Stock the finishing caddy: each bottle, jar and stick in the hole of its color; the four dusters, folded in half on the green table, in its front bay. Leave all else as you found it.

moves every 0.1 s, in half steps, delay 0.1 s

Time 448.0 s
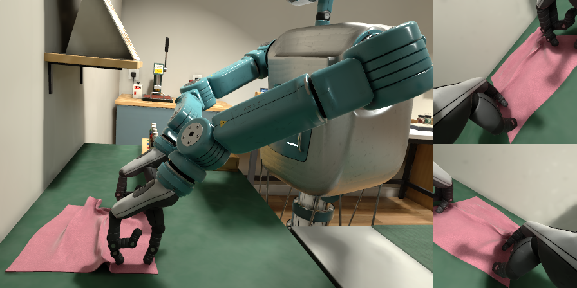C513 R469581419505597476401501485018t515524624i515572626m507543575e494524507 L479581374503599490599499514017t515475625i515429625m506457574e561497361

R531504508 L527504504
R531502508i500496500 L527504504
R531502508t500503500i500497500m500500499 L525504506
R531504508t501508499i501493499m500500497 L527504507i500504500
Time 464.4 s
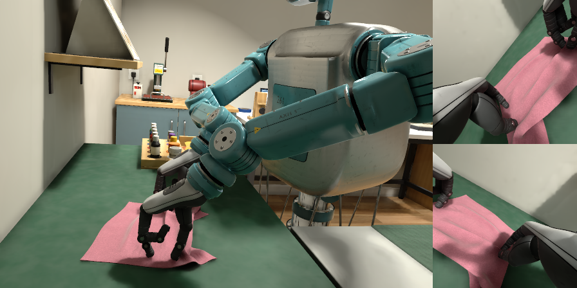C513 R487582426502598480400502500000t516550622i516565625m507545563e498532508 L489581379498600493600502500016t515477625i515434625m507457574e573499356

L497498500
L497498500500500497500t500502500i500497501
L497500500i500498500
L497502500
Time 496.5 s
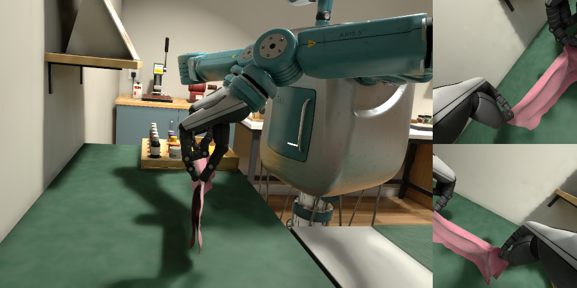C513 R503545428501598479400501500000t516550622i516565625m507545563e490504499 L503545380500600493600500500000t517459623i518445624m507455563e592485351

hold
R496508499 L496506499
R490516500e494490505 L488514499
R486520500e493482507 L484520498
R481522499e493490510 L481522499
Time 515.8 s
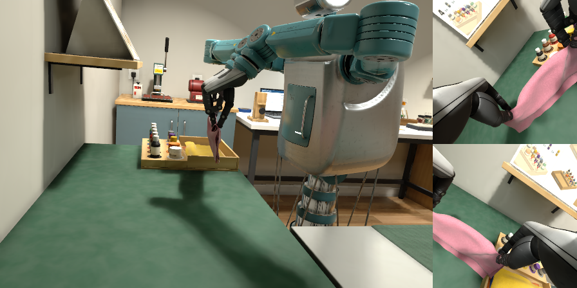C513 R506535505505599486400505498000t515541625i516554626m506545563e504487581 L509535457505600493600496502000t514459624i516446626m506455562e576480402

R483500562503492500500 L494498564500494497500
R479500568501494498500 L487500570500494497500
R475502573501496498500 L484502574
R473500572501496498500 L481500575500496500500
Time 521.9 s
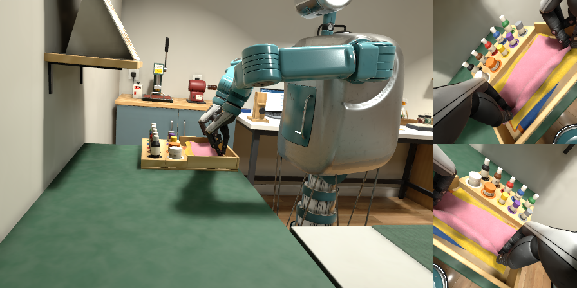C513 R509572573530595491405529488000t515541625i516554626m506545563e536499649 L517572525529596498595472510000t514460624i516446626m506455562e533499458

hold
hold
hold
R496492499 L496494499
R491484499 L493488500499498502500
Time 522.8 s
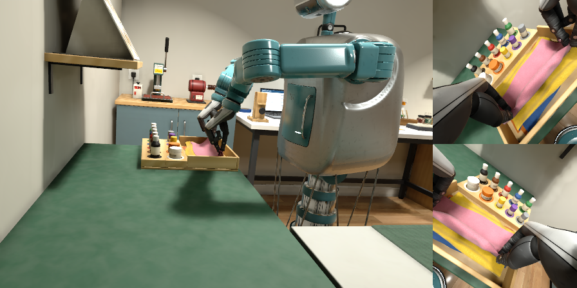C513 R507567572529595491405527488000t515541625i516554626m506545563e536498649 L515568525527596498596473511000t514460624i516446626m506455562e532496457

R483470496 L485472497499498504500
R487468498499498504500 L488472499
R487464498 L491470499499498502500
R491462499 L491466499499498504500
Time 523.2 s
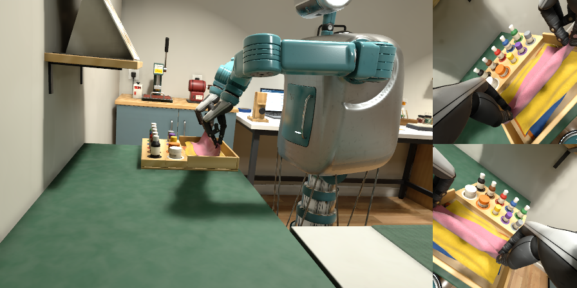C513 R503560572526596491404524486000t515541625i516554626m506545563e536496649 L512562524525597498596475512000t514460624i516446626m506455562e532493457

R491458499499500502500 L493462500
R493458500499498504500 L496462499499498502500
R494458501 L497462500499498502500
R499460502 L500466503
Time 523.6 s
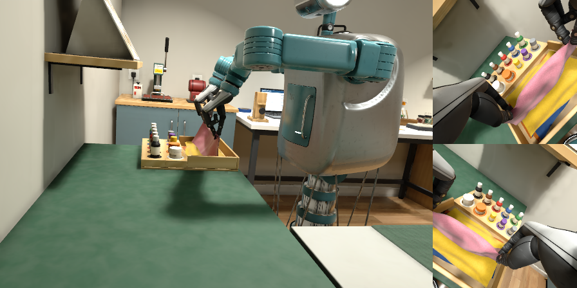C513 R502552572524597491404522485000t515541625i516554626m506545563e536494650 L511554524523597498597478514000t514460624i516446626m506455562e532489457

R505462503 L507470505e500476503
R514468505500498497500 L515474506500500497500
R518472506501498496500 L520478509501500496500
R517476507502500494500 L519482508501500496500
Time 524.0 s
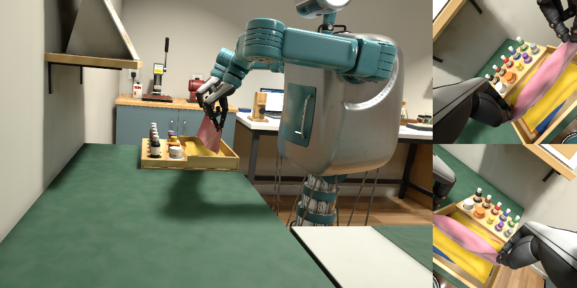C513 R503544572525597491404523484000t515541625i516554626m506545563e538491651 L513548525524597498596477514000t514460624i516446626m506455562e532484457

R514480505502500494500 L514486505501500496500
R512486504 L512490504
hold
R502498501 L502500501501500498500
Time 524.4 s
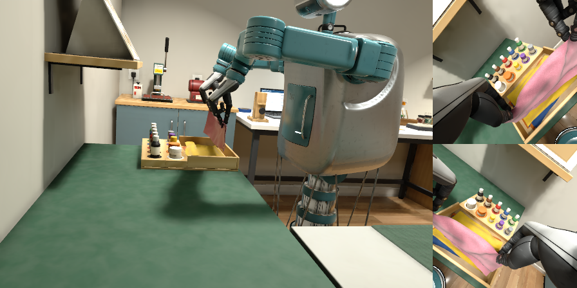C513 R506540573527596492405526484000t515541625i516554626m506545563e539490651 L516545526526597498596475514000t514460624i516446626m506455562e532483458

hold
L500500500
hold
hold
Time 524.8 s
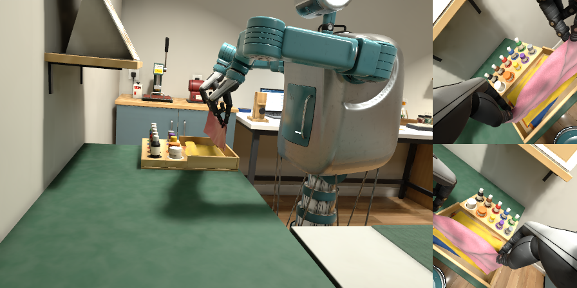C513 R506540573528596492405526484000t515541625i516554626m506545563e539490651 L516545526526596499596474514000t514460624i516446626m506455562e532483457

hold
hold
hold
hold
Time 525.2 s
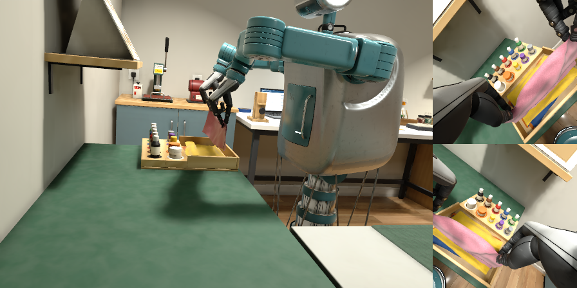C513 R506540573528596492405526484000t515541625i516554626m506545563e539490651 L516545526526596499596474514000t514460624i516446626m506455562e532483457

hold
hold
hold
hold
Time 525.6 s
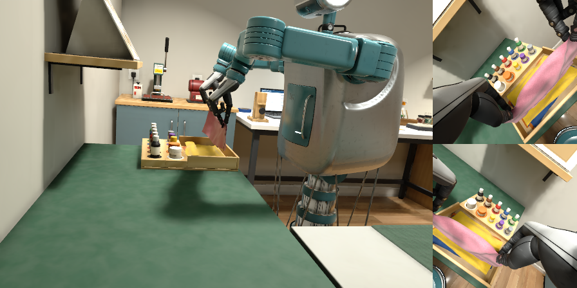C513 R506540573528596492405526484000t515541625i516554626m506545563e539490651 L516545526526596499596474514000t514460624i516446626m506455562e532483457

hold
hold
hold
hold
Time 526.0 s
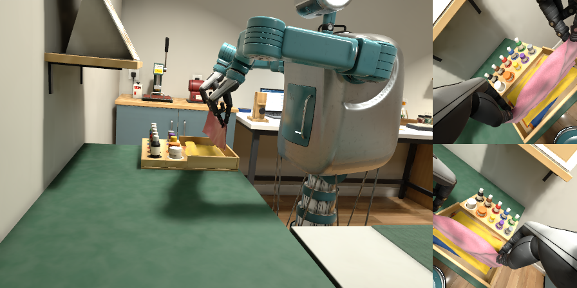C513 R506540573528596492405526484000t515541625i516554626m506545563e539490651 L516545526526596499596474514000t514460624i516446626m506455562e532483457

hold
hold
hold
hold
hold
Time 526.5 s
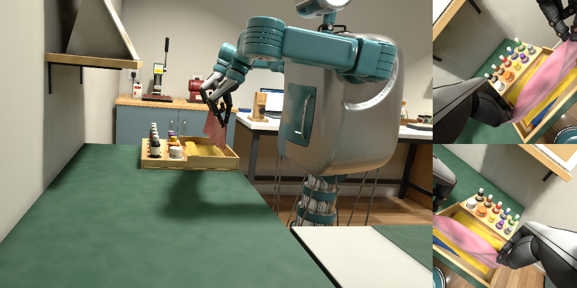C513 R506540573528596492405526484000t515541625i516554626m506545563e539490651 L516545526526596499596474514000t514460624i516446626m506455562e532483457

hold
hold
hold
hold
hold
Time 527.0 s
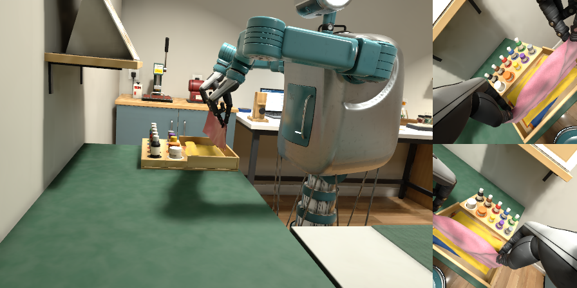C513 R506540573528596492405526484000t515541625i516554626m506545563e539490651 L516545526526596499596474514000t514460624i516446626m506455562e532483457

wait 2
R504506501 L503506500
R510514500500500497500 L507514500
R514520500 L512520501
R514522500 L512520501500500497500
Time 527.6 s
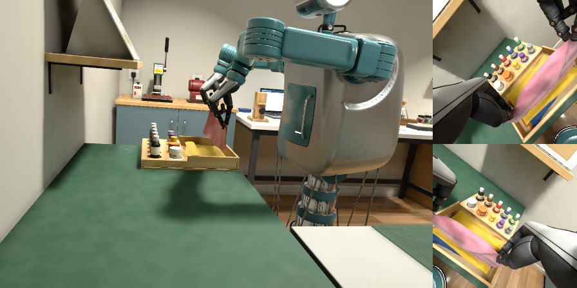C513 R507541573528596492405527484000t515541625i516554626m506545563e539490652 L517546526527596499596474514000t514460624i516446626m506455562e532484457

R504522501499500502500 L509522501
R494524498499498504500e500500500 L504524501499500502500
R487526498500498507500 L498524499499498504500
R482524494499498509500 L492522497500498507500
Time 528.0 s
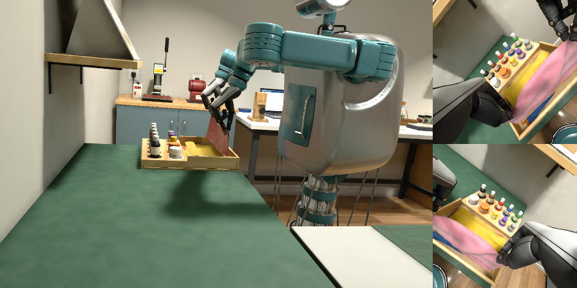C513 R508546573528596492405526484000t515541625i516554626m506545563e540491652 L519551527527596498595473514000t514460624i516446626m506455562e532487458

R477524494497498510500 L485522497499496509500
R473522493497498510500 L479522495497496510500
R472522495496498512500 L475522494497498510500
R473524493496498512500 L475520494496498512500
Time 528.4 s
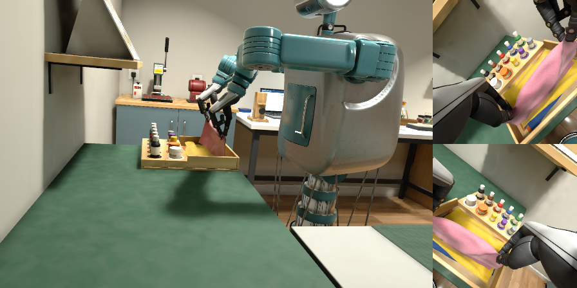C513 R503552572521597491403519482000t515541625i516554626m506545563e539493651 L516556526521598498596479516000t514460624i516446626m506455562e532489459

R473526493496498512500 L477518494498498513500
R473526493496498512500 L477518494498496513500
R475526494496498512500 L477518494496496512500
R475524494496498512500 L477518494496496512500
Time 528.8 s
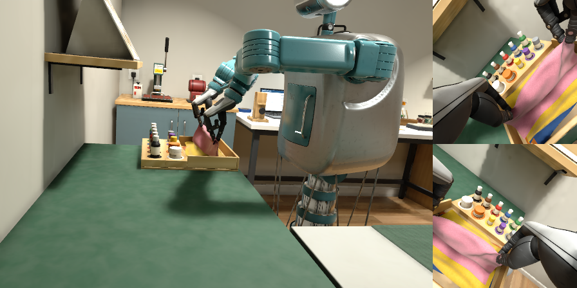C513 R497557571513599489403510480000t515541625i516554626m506545563e538495650 L510560524512599496598488519000t514460624i516446626m506455562e532491460

R475524494497498510500 L477518494497498510500e499502509
R476522493497498510500 L477518494497498510500
R477520494497498510500 L477516494496498512500
R479520495499498509500 L482516494497498510500e502522501
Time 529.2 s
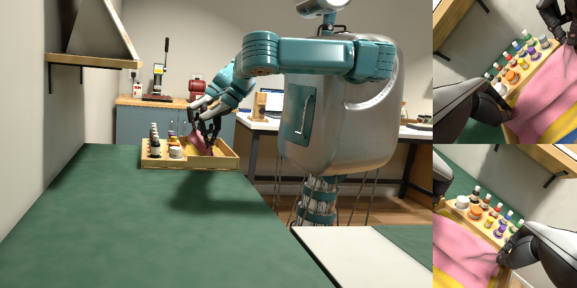C513 R491562569505599487402502478000t515541625i516554626m506545563e536498649 L505564523504600494598497521000t514460624i516446626m506455562e532492462

R481520496497500508500 L482516494499498509500e502530497
R479520495497500508500 L480514493499496509500e503528500
R479520495499498509500 L479514495497496510500e502524501
R482518494499498509500 L481514496497498510500e503524502
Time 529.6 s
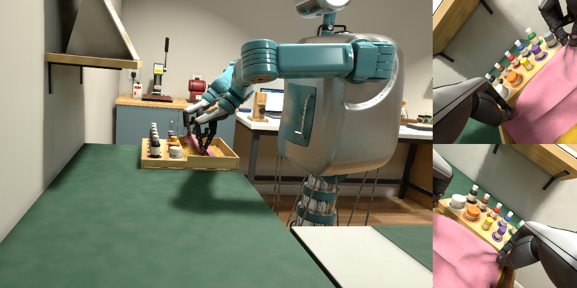C513 R487566568499599485403496478000t515541625i516554626m506545563e535500648 L500567522498600492597504523000t514460624i516446626m506455562e532497462

R485516497498500506500 L483514496497498508500e503524500
R487512498498500506500 L488510496e503520500
R491508499 L494506498500500503500e501512498
Le501504498
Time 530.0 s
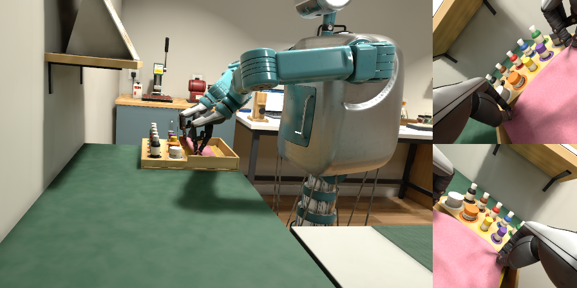C513 R483570567494599484403490477000t515541625i516554626m506545563e534503646 L497570521492599490597510524000t514460624i516446626m506455562e533502462

hold
hold
R506492502500500497500 L504494501500500497500
R513484502501500496500 L510486503501500496500
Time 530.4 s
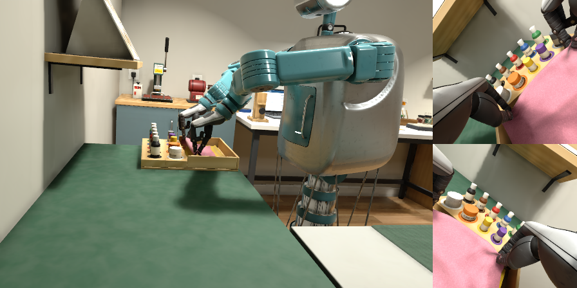C513 R483570567493598484403490477000t515541625i516554626m506545563e534503646 L496570521491599491597511524000t514460624i516446626m506455562e533502462

R518476503502500494500 L517478504502502494500
R519474504503502492500 L521476505501502491500
R521472505503502492500 L522476503503502490500
R521472505501502491500 L521474505503502490500
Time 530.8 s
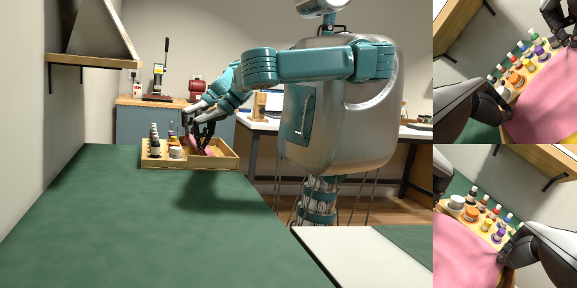C513 R486566568497599485403494477000t515541625i516554626m506545563e535501648 L500566522496600492597506523000t514460624i516446626m506455562e532500461

R521472505501500491500 L521472505503502490500
R521472505503500490500e504478505 L521470505504502488500
R521468505504502488500 L521470505503504485500
R523462506505504486500 L518470506504504483500
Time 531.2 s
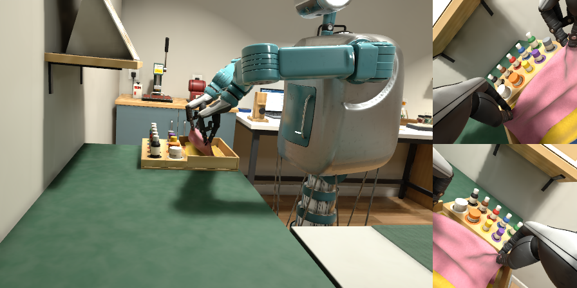C513 R491560569504599486402501478000t515541625i516554626m506545563e537497649 L505560523504600494598497522000t514460624i516446626m506455562e532498459

R524462507506502482500 L518470506504504483500
R525462506506502482500 L518470506504504483500
R525462506504502483500 L518470506504504483500
R524462505504502483500 L518470506503502485500
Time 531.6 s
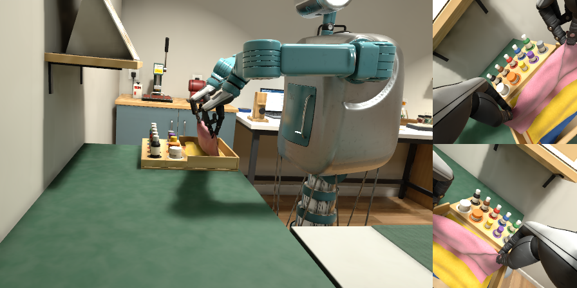C513 R497552570515598490403513480000t515541625i516554626m506545563e537493650 L509554524516599497597485518000t513460624i516446626m506455562e533495457

R524466505504502483500 L519474504503502485500
R525470506503502482500 L519480504503504485500e500488497
R525476506503502482500 L518484506503504485500
R524480507504502483500 L520488507502502484500
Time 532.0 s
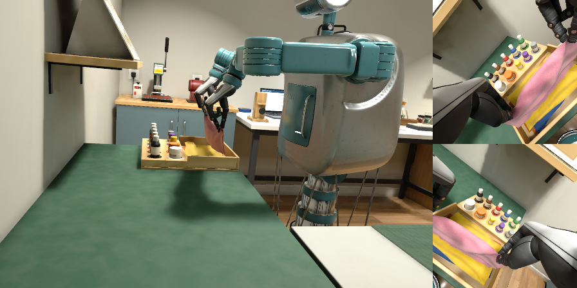C513 R502544572527596492405525482000t515541625i516554626m506545563e537490650 L514548525526596499595474515000t513460624i516446626m506455562e533493456

R524482507504502483500 L520490507503502482500
R525484506504502483500 L520490507504502483500
R525486506503502485500 L521492505505504486500
R525490506503502485500 L521494505504504488500
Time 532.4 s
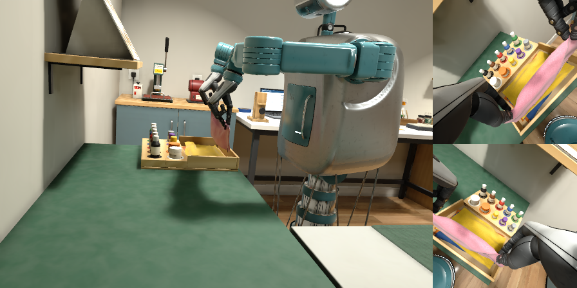C513 R508540573538592494408536485000t515541625i516554626m506545563e537489650 L518546527538593501592463513000t514460624i516446626m506455562e532493456

R524494507502502487500 L521498505501502488500
R523498506503502490500 L518500506500502490500
R524502505501502491500 L518504506501502491500
R524504505501502491500 L518504506503502492500
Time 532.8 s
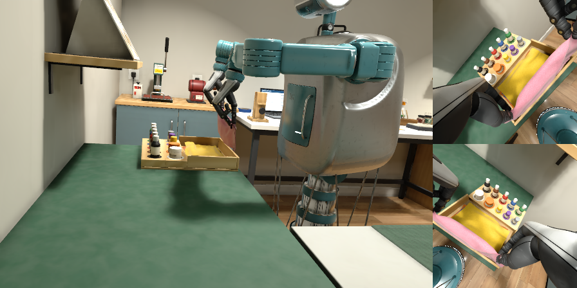C513 R514539575546589495412545487000t515541625i516554626m506545563e537488650 L523545528545589501589455510000t513460624i516446626m506455562e532494457

R521504505501502491500 L517504504502502494500
R517504504502502494500 L513504502499502494500
L507502500501502496500
hold
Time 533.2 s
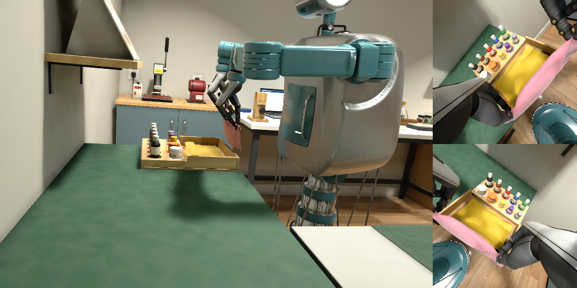C513 R518539576551586495414550489000t515541625i516554626m506545563e538488651 L527546529549587501587451509000t514460624i516446626m506455562e533495457

R500500500 L500500500500500500500
hold
hold
hold
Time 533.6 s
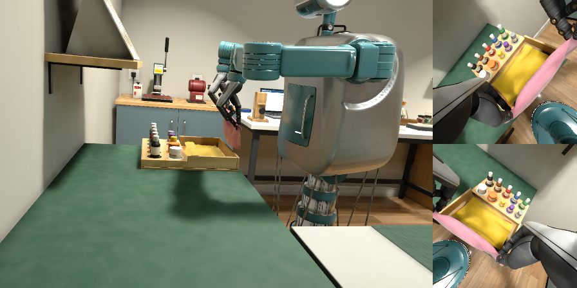C513 R519539576551586495414550489000t515541625i516554626m506545563e538488651 L527546529550587501586450508000t513460624i516446626m506455562e533495457

hold
hold
hold
hold
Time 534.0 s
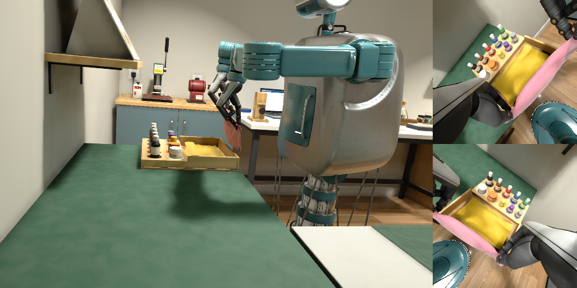C513 R519539576551586495414550489000t515541625i516554626m506545563e538488651 L527546529550587501586450508000t514460624i516446626m506455562e533495457

hold
hold
hold
R500508500 L498508499
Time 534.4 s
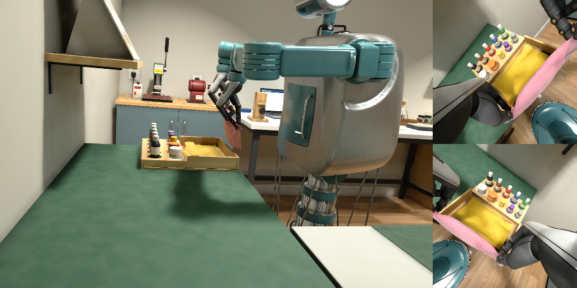C513 R519539576551586495414550489000t515541625i516554626m506545563e538488651 L527546529550587501586450508000t513460624i516446626m506455562e533495457

R497516500499500502500 L497514498500500503500
R496522499499500504500 L496520499499500504500
R496524499499498504500 L496522499498498506500
R494526498499498504500 L492522497499498509500
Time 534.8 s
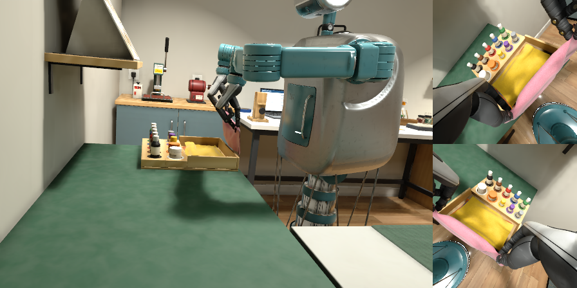C513 R518542576550587495414549489000t515541625i516554626m506545563e538489651 L526548528549587501587452508000t513460624i516446626m506455562e533497457

R491526499498500506500 L488520496499498509500
R487524498499500509500 L488518496499496509500
R485522497499498509500 L488518496499496509500
R485522497500498507500 L486516495499498509500
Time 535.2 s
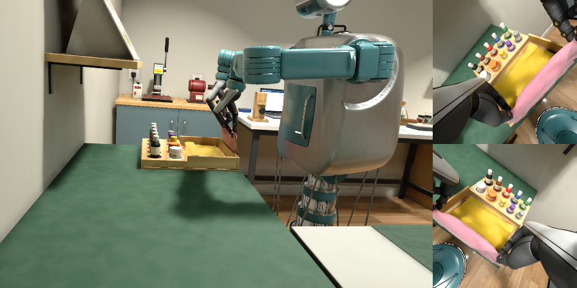C513 R516548575546589495412545487000t515541625i516554626m506545563e539491651 L524553528543590501590457511000t514460624i516446626m506455562e533498457

R485524497498498506500e497500498 L485514497499498509500
R483522496497498508500 L485514497497498510500
R483518496497498510500 L485512497496498512500e499494502
R483518496498498513500 L486510495498498513500e499492502
